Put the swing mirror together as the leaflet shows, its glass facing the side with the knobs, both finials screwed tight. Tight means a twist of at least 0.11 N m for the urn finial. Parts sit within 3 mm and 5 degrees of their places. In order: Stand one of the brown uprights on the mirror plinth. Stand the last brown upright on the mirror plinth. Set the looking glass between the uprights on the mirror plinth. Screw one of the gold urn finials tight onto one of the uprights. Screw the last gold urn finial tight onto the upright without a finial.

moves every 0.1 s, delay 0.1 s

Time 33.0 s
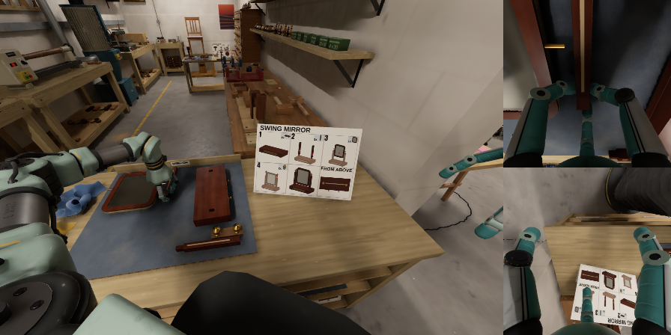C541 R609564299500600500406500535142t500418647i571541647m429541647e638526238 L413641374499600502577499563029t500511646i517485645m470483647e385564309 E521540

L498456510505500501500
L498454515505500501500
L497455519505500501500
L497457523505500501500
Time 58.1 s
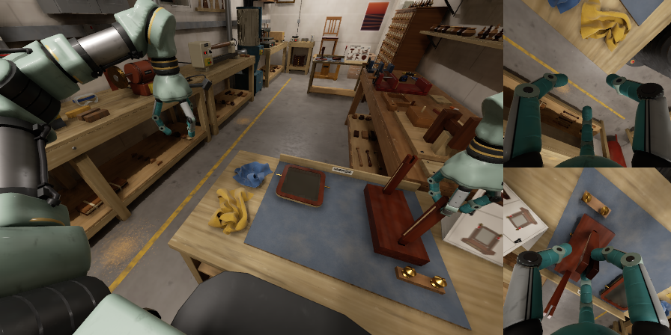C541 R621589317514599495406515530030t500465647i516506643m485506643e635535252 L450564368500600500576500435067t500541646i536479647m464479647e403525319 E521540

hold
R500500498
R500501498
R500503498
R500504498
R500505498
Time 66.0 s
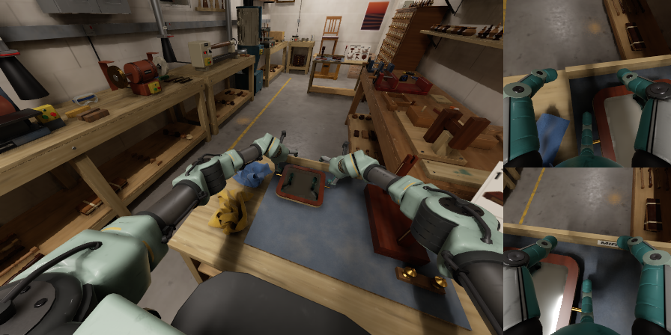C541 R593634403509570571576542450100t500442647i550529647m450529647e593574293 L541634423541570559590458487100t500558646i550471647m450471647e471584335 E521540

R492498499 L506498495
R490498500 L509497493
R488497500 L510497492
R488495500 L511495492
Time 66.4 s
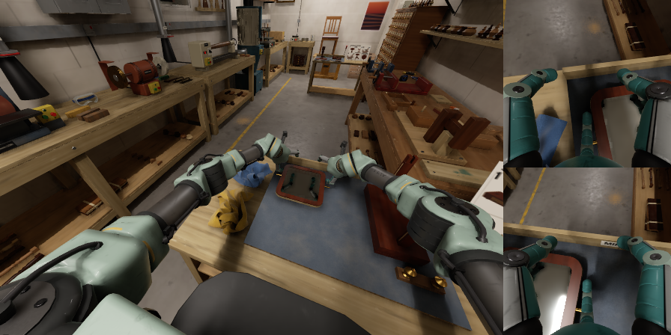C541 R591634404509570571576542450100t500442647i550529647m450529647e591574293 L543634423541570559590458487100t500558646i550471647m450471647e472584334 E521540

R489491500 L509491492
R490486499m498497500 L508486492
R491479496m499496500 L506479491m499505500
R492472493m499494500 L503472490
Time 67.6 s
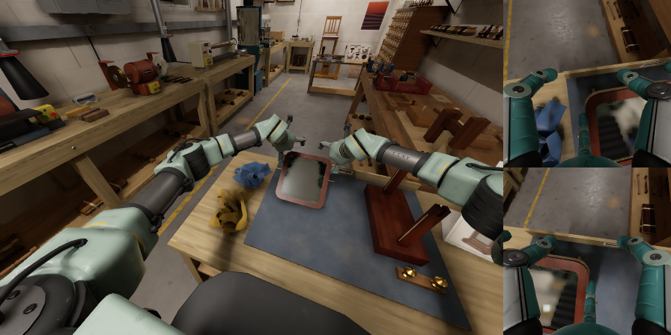C541 R585608395510570571577540450101t500442647i550529647m453536646e606553287 L542608411540570560590460487101t500558646i550471647m452464646e457572339 E521540

R483469468m495483500 L492468464m496517500
R481471466m495483500 L491471462m496517500
R480474465m495482500 L491474461m495518500
R480476464m495482500 L491476461m495519500
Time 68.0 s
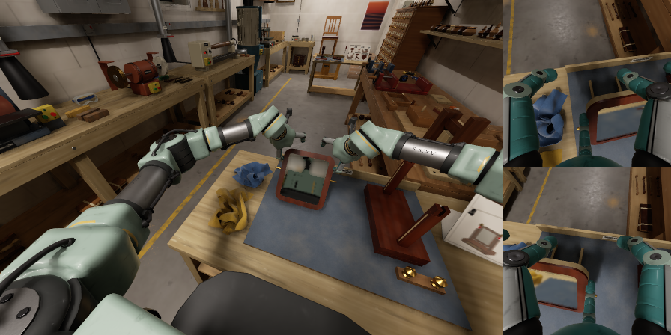C541 R581600385510570571577540450101t500442647i550529647m452535646e611546283 L538600402540570560591460486101t500558646i550471647m452465646e450568340 E521540

R481475468m494481500 L492475464m495520500
R483472473m494480500 L494472469m495521500
R487467482m494479499e501477493 L498467477m495522500
R490464489m495478499 L501464484
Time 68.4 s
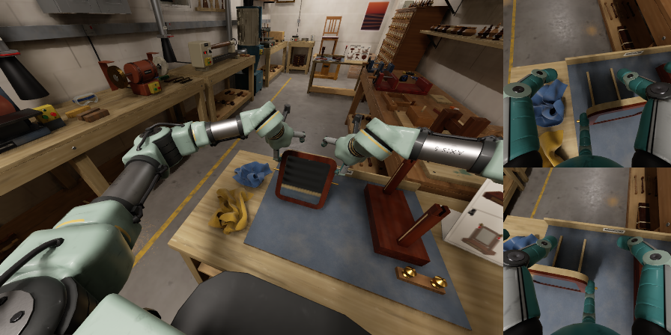C541 R577592374510570571577540450101t500442647i550529647m451535646e616539278 L534592391540570560591460486101t500558646i550471647m452465646e443563340 E521540

R492467495m495477499 L504467490m494523499
R492473497m494477499 L505473493m493523499
R493483499m493476499 Lm493524498
R493489500 L506490495m492524498
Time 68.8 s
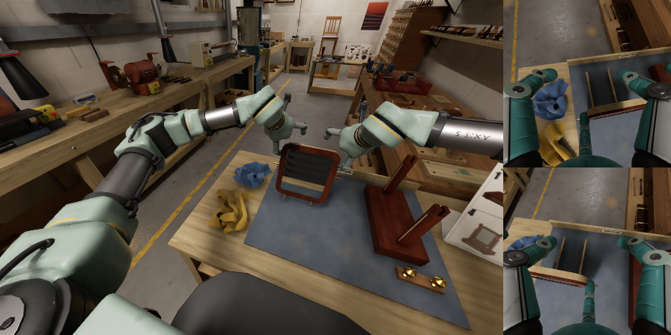C541 R576583371510570571577540450100t500442647i550529647m452534646e616532276 L533582388540570560591460486100t500558646i550471647m452466647e442557340 E521540

Rm493475499 Lm492525498
Rm493475498 Lm491525498
Rm493474498 Lm491526498
Rm492473498
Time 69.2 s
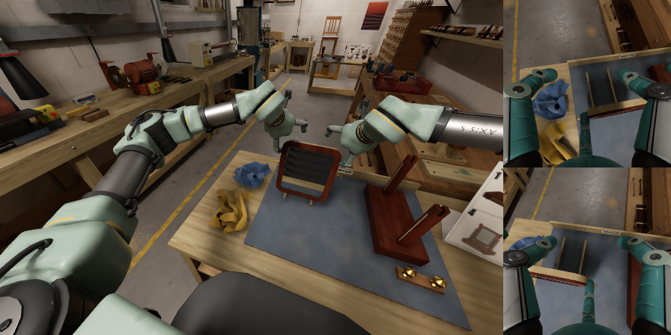C541 R576581371510570571577539450100t500442647i550529647m452533647e615531276 L533581388539570559591461486100t500558646i550471647m452467647e442555340 E521540

Rm492473498 Lm491527497 B498495507
Rm491472497 Lm490527497 B495486518
Lm490528497 B491474532
Rm491471497 B488464543
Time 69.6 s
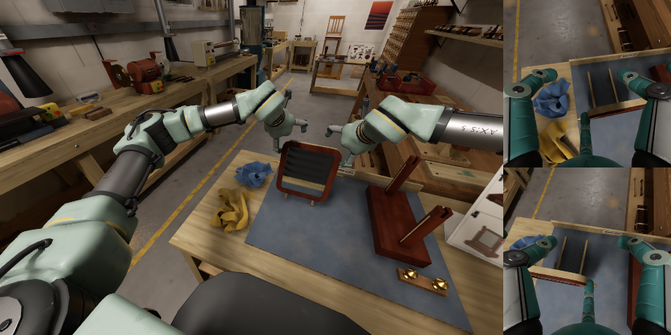C541 R577581371511570570577538450100t500442647i550529647m452532647e618531275 L533581387539570559591461486100t500558646i550471647m451467647e443555337 E521540

Rm490471496 Lm490529496 B485455555
Rm490471496 Lm490530496 B483448564
Rm489470496 B481441572
Lm489531496 B481437577
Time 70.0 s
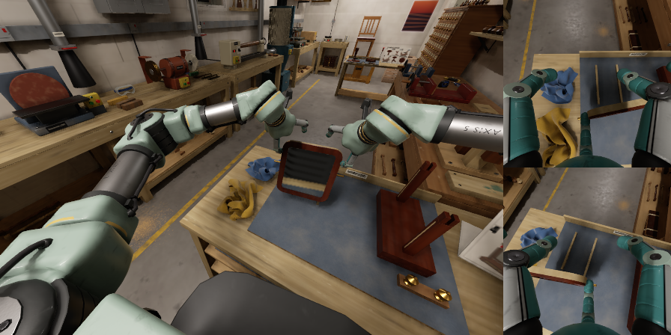C541 R577581371511570570577539450100t500442647i550529647m452532646e617531276 L533580387539570560591461486100t500558646i550471647m451468646e442555336 E521540

Rm488469496 Lm489532496 B481435580
B481434581
B480435579
L507497495 B481439575
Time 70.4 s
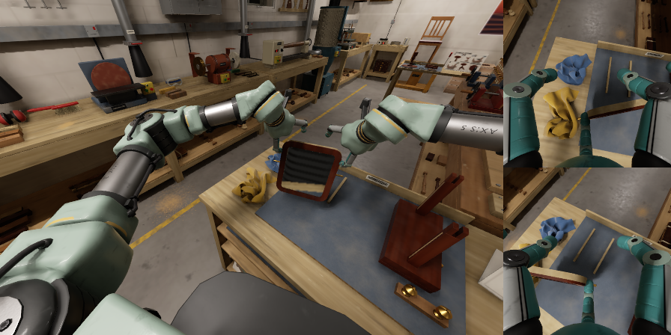C541 R577581371511570570577539450100t500442647i550529647m451532646e617531277 L533581388539570560591461486100t500558646i550471647m451467646e442555336 E521540

B483445568
B485452559
Lm490532496 B487460549
B489470537
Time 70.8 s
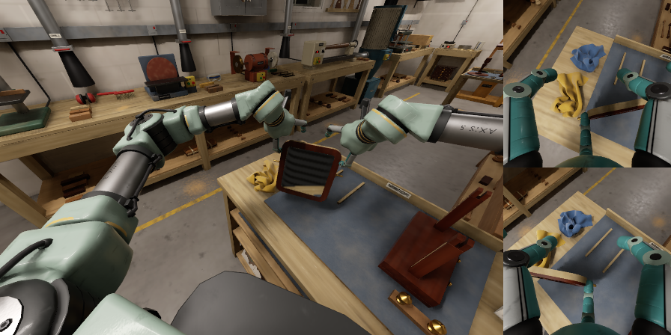C541 R577581372510570571577539450100t500442647i550529647m451532647e615531277 L533580388539570560591461486100t500558646i550471647m451467646e441556341 E521540

B493481525
B497491511
Rm490468496
Rm490468495
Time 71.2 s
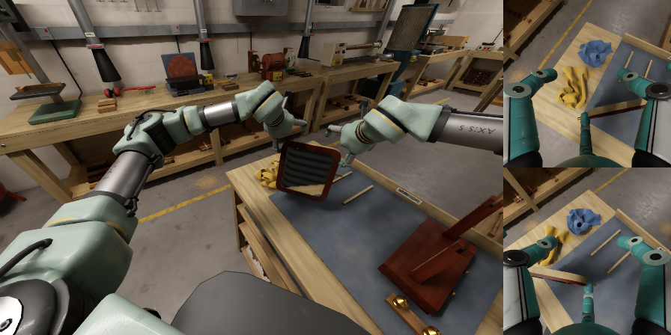C541 R576581372510570571577539450100t500442647i550529647m451532647e614531277 L532580389539570560591461486100t500558646i550471647m451468646e441556341 E521540

Lm490532496
hold
hold
hold
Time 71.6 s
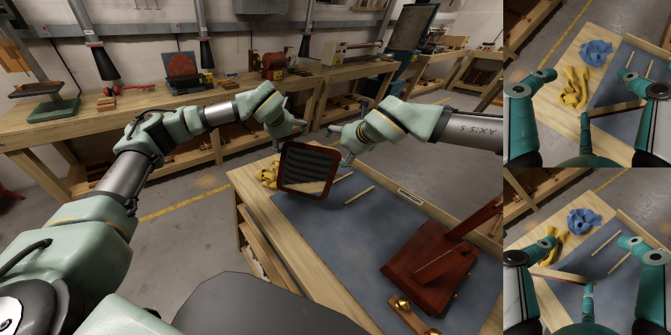C541 R577581371511570570577539450099t500442647i550529647m452531646e616531275 L533581388539570559591461486100t500558646i550471647m452468647e442555340 E521540

hold
hold
hold
hold
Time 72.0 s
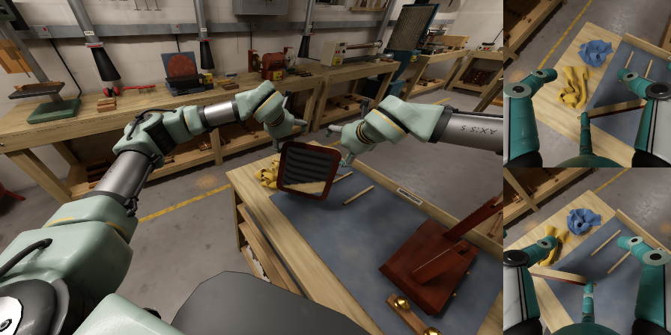C541 R577581371511570570577539450099t500442647i550529647m452531646e615531276 L533581388539570560591461486100t500558646i550471647m452468647e442555340 E521540

Rm488469496
E497500
E479501
E452503
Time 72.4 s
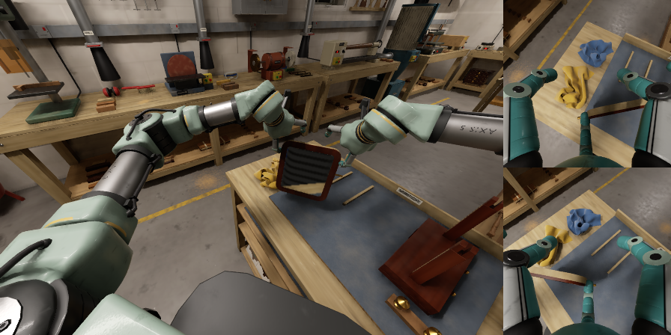C541 R576581371510570571578539450100t500442647i550529647m451532646e615531276 L532581388539570560591461487100t500558646i550471647m452468647e441555340 E521540

E427504
E420504
Rm490468496 E436503
Lm489532495
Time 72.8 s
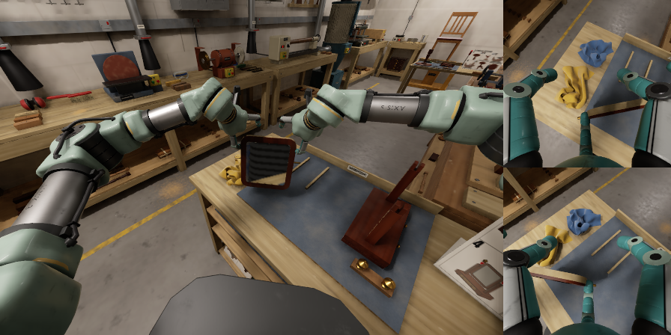C542 R529581387488570570589539476100t500442647i550529647m451532647e595530308 L482580389519570569591461515100t500558646i550471647m452468647e410555316 E503541

hold
hold
hold
hold
